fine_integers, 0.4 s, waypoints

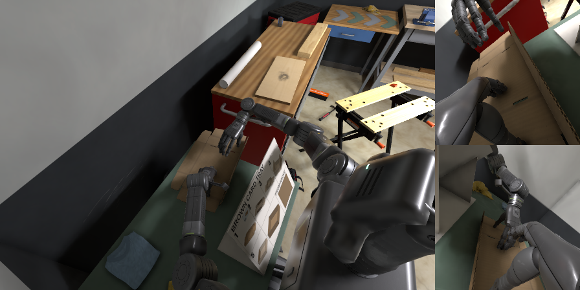R 412 -410 902, 1 38 -93, 17 91 37, 96, tips 15 -13 123, 21 106 124, 4 106 125, -13 107 122, -28 104 102. L 441 -240 815, 1 -3 -100, -24 97 -3, 96, tips 16 12 122, 21 -105 124, 4 -106 125, -12 -106 122, -28 -105 102. Base. Camera 167 184 1689, 31 -57 -76, -89 -46 -2
41179,-40974,90175,-2694,-30500,-5988,9600,1481,-1281,12273,2111,10568,12423,395,10635,12531,-1254,10671,12162,-2815,10437,10222,44120,-23950,81498,-3763,31110,-481,9600,1643,1179,12228,2105,-10548,12385,429,-10614,12519,-1247,-10649,12183,-2828,-10452,10214,0,0,0

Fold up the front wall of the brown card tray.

41240,-40958,85669,-2672,-30503,-5976,9600,1432,-1194,12283,2112,10562,12425,393,10631,12533,-1256,10666,12164,-2816,10434,10224,43970,-23498,80013,-3780,31192,-197,8716,1737,768,12323,2112,-10554,12383,427,-10212,12619,-1237,-10629,12180,-2776,-10500,10166,0,-1,2
